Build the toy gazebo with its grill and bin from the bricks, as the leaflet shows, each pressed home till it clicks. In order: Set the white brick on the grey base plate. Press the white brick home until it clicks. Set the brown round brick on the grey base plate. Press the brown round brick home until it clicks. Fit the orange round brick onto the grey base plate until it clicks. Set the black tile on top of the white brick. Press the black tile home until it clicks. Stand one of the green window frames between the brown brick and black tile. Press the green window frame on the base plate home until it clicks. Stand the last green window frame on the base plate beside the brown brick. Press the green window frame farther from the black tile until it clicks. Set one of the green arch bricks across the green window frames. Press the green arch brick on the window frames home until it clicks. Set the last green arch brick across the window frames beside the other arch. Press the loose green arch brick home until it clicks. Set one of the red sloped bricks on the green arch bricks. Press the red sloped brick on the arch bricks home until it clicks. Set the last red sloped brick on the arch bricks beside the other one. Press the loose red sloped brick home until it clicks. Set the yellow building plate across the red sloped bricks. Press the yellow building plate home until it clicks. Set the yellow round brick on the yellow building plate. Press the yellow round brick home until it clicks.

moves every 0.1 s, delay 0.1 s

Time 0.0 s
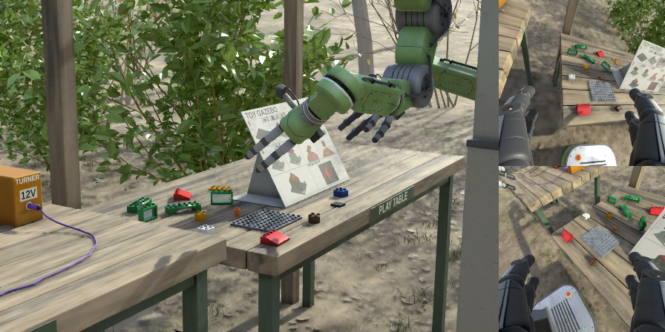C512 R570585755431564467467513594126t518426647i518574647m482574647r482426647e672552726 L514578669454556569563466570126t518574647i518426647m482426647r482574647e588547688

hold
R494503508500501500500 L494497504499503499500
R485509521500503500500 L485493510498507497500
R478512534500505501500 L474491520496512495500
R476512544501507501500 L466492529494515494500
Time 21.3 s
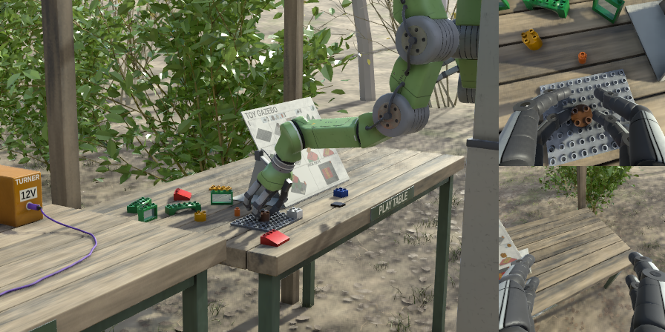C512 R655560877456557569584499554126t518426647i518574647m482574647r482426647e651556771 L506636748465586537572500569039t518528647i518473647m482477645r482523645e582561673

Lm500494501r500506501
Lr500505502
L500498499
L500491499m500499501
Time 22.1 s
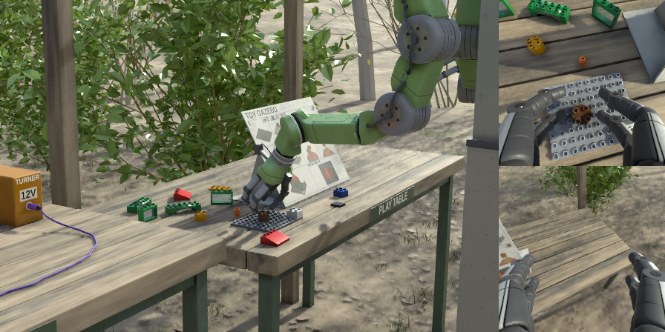C512 R655560877456557569584499554126t518426647i518574647m482574647r482426647e651556771 L505630747465586537572500569044t518530646i518470647m482470647r482530647e583560672

L485501486
L489505489
L496507495
L500510498
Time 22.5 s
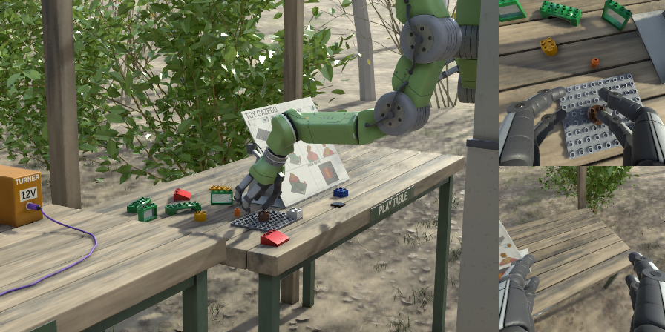C512 R655560877456557569584499554126t518426647i518574647m482574647r482426647e651556771 L500631742465586537572500569044t518530646i518470647m482470647r482530647e582560673

L501512498
L502515495
L503517494
L503520494r500501502
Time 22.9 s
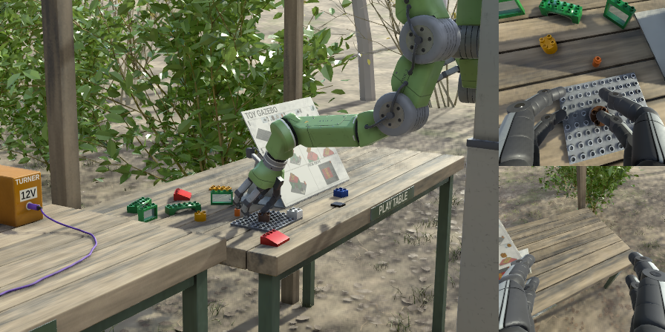C512 R656560877456557569584499554126t518426647i518574647m482574647r482426647e651556771 L500633743464585539572499569044t518530646i518470647m482470647r482530645e582561674

L504522493r500501503
L504522492
L504521493r500502505
L503514495
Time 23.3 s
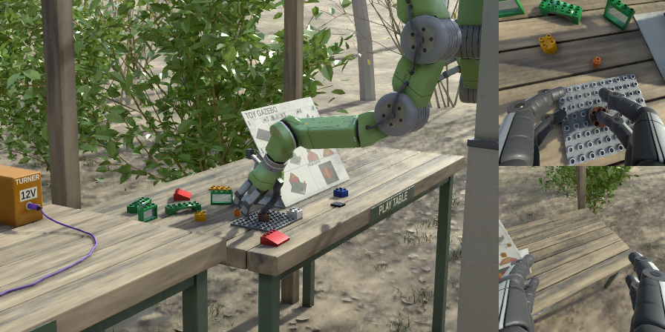C512 R656560877456557569584499554126t518426647i518574647m482574647r482426647e651556771 L500633743465584540572497569044t518530646i518470647m482470647r482530643e581561674

L502504497r500502506
L502493498
L501484499
Re500498500 L500484501e503501497
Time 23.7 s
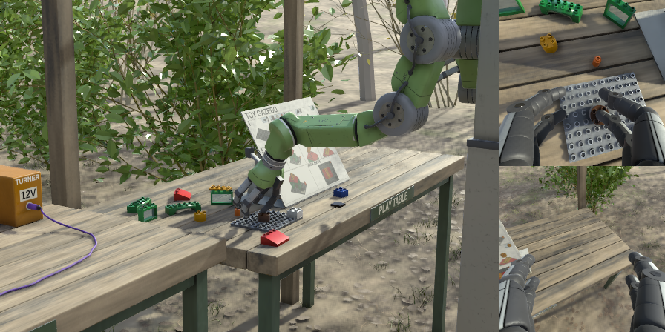C512 R655560877457557569584499554126t518426647i518574647m482574647r482426647e651557771 L500632742466586538572498569044t518530646i518470647m482470647r482532649e582560673

Lr500499498
L501498499
Lr500499498
L499498500t500498500i500503500m500503500r500494499
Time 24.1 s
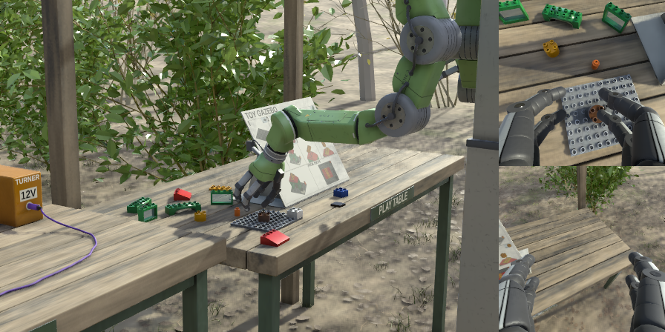C512 R655560877456557569584499554126t518426647i518574647m482574647r482426647e651556771 L500628742465586537572500569044t518530646i518470647m482470647r482531647e583561673

L497489504501499501500t500495500i500505500m500505500r500494499
L494479510502498502500i500505500m500505500r500494500
L487479524503496503500t500495500i500505500m500505500r500495500
L481487537504495505500t500498499i500504499m500503499r500496499
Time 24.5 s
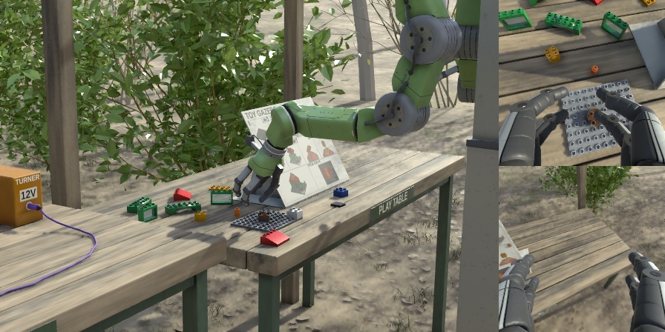C512 R655560877457557569584499554126t518426647i518574647m482574647r482426647e651556771 L498623745462584538571500571035t518526646i518474647m482474647r482525647e580560674

L478497542505494505500t500490497i500515495m500514495r500485495
L480505539505494505500t500498500i500504499m500503499r500496499
L485510529504496504500t500492498i500511497m500511497r500489497
L491512518503498503500t500503502i500494503m500495503r500507503
